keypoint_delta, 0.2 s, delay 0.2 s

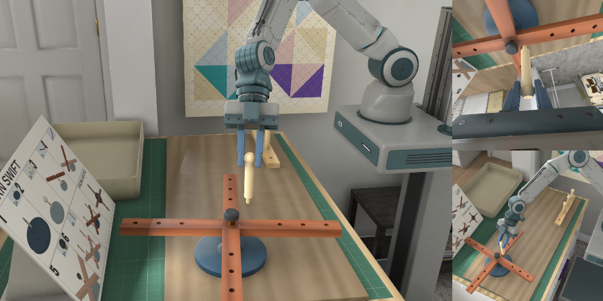R 53 381 814, -5 81 -58, 99 -1 -10, 23. Base. Camera 1418, 1 40 92, 100 -1 0

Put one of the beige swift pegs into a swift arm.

R476484404509500496501500501 B500500500
